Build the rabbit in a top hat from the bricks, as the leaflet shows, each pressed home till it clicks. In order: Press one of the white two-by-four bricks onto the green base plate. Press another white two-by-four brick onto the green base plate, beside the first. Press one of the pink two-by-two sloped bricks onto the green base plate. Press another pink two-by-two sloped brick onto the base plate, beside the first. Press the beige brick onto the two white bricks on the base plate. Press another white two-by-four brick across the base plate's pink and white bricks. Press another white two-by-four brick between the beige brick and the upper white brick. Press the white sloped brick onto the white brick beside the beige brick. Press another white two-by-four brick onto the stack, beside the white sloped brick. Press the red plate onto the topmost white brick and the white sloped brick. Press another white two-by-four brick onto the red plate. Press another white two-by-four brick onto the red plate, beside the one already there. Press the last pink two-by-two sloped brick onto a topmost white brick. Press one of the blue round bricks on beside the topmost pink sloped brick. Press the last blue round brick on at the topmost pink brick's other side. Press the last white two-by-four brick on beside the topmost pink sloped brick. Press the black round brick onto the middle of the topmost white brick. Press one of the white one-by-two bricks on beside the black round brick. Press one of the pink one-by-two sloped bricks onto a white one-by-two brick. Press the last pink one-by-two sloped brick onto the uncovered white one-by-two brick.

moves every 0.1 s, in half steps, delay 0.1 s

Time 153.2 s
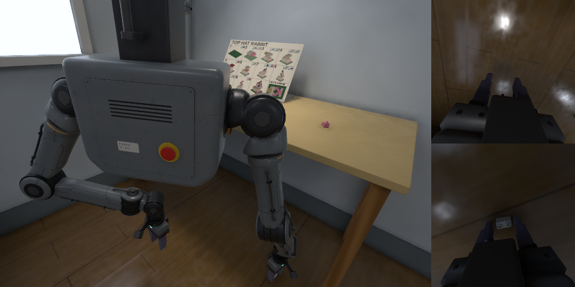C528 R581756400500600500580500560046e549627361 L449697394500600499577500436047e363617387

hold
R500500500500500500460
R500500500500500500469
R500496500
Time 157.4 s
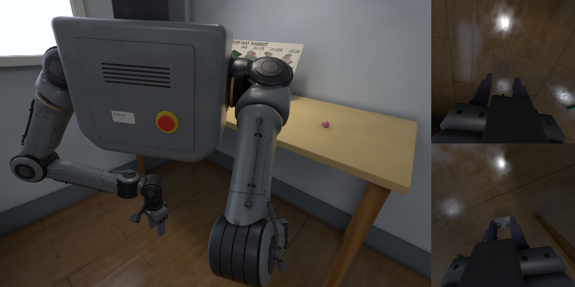C528 R547689366500600500580500560030e514578305 L449677394500600499577500436047e362599387

R500460500e502462500 L500460500e500460500
R500464500e500462502 L500462500e500462500
R500462500e500462502 L500462500e500462500
R500462500e500462500 L500462498e502462500
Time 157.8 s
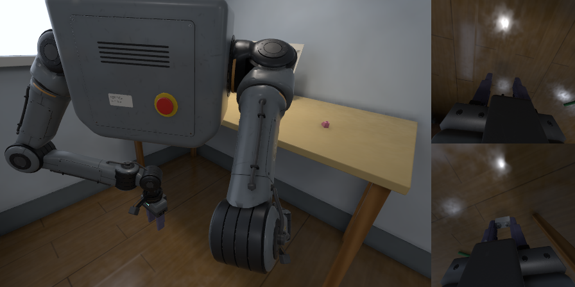C528 R547680366500600500580500560030e514569305 L449668394500600499577500436047e362590387

R500460500e500462500 L500460500e500462500
R500462500e500462500 L500462500e500462500
R500462500e502462500 L500464500e500462500
R500464500e502462500 L500462500e502462500
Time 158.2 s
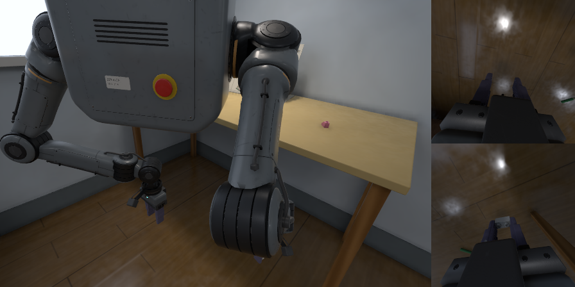C528 R547671366500600500580500560030e514561305 L449659394500600499577500436047e362581387

R500464500e500462502 L500462500e500462500
R500462500e500462502 L500462500e500462500
R500462500e500462500 L500462500e500462500
R500462500e500462500 L500462500e500462500
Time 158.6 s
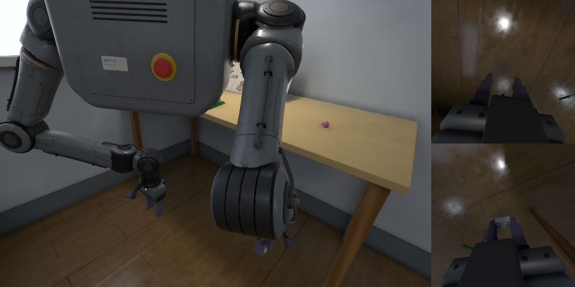C528 R547663366500600500580500560030e514552305 L449650394500600499577500436047e362573387

R500462500e500462500 L500462500e500462500
R500462500e500462500 L500462500e500462500
R500462500e500462500 L500462500e500462500
R500462500e500462500 L500462500e500462500
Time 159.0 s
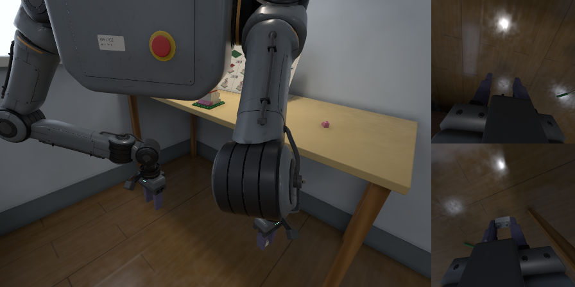C528 R547654366500600500580500560030e514544305 L449642394500600499577500436047e362564387

R500462500e500462500 L500462500e500462500
R500462500e500462500 L500464500e500462500
R500462500e502462500 L500464500e500462500
R500460500e500462500 L500460500e500462500
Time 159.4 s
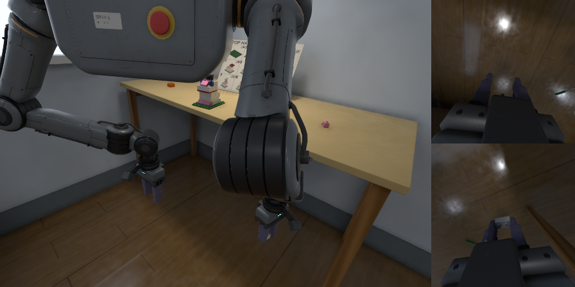C528 R547645366500600500580500560030e514535305 L449634394500600499577500436047e362556387

R500462500e500462500 L502460500e500462500
R500464500e500462502 L500464500e502462500
R500462500e500462502 L500462500e500460500
R500460500e500460500 L500460500e500460498
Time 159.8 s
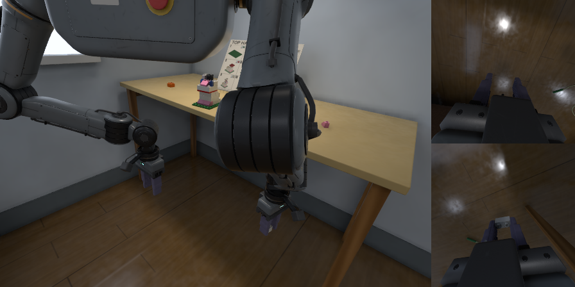C528 R547637366500600500580500560030e514526305 L449625394500600499577500436047e362547388

R500460500e502460500 L500460500e500460498
R500460500e500460500 L500460500e500460500
R500458500e500460500 L500458500e500460502
R500460500e500460500 L500460500e500460502
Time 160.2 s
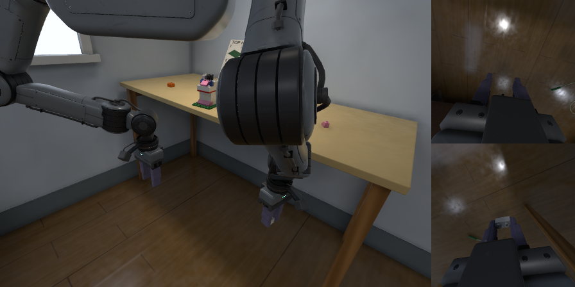C528 R547628366500600500580500560030e514517305 L449616394500600499577500436047e362538387

R500462500e500462500 L500462500e500460500
R500462500e500462500 L500462500e500460498
R500460500e500460500 L500460500e500460500
R500460500e500460500 L500460500e500460500
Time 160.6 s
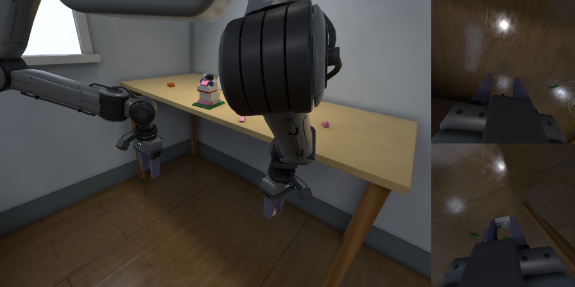C528 R547619366500600500580500560030e514509305 L449607394500600499577500436047e362529387

R500464500e502462502 L500464500e500460500
R500470500e504464503 L500470500e502462498
R500476500e504470503 L500476500e502466498
R500480500e502480502 L500482500e502478498
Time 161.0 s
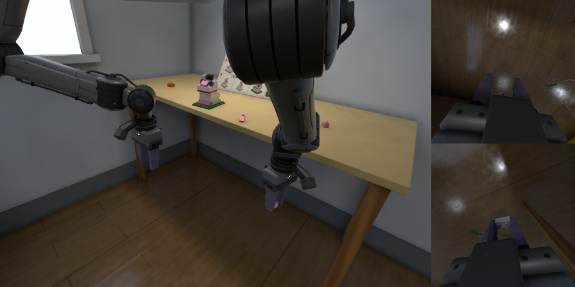C528 R547611366500600500580500560030e515500306 L449599394500600499577500436047e362520387

R500486500e500488500 L500488500e500488500
Re500494500 L500492500
hold
hold
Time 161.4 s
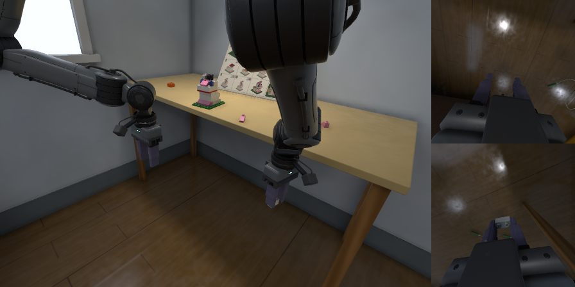C528 R547609366500600500580500560030e515497306 L449597394500600499577500436047e363517387

hold
R500494500 L500494500
R500486500e498488500 L500486500e500488500
R500476500e500474502 L500476500e500474500
R500466500e502464500 L500466500e500464500
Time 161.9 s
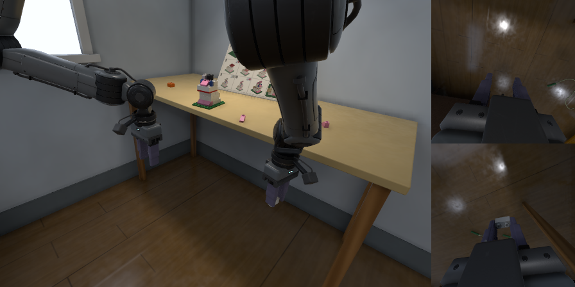C528 R547608366500600500580500560030e515496306 L449596394500600499577500436047e362516387

R500456500e500460498 L500458500e500460500
R500448500e496456497 L500450500e498458502
R500452500e496456497 L500450500e498458502
R500458500e500460500 L500458500e500460500
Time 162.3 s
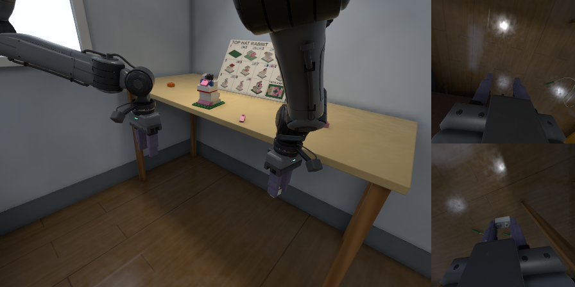C528 R547598366500600500580500560030e514487305 L449586394500600499577500436047e362507387

R500460500e500462500 L500462500e500460498
R500460498e500460500 L500460498e500460500
R500462500e502462500 L500460500e500460500
R500462500e500462500 L500460502e500460500
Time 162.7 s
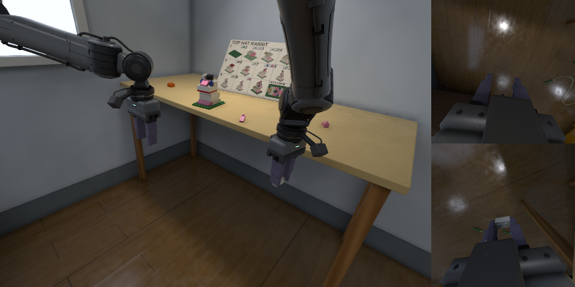C528 R547589366500600500580500560030e514477305 L449577394500600499577500436047e362498387

R500462500e500462502 L500462500e500460500
R500460500e500460500 L500462500e500460500
R500460500e500460500 L500460500e500460500
R500460500e500460500 L502458500e500460500
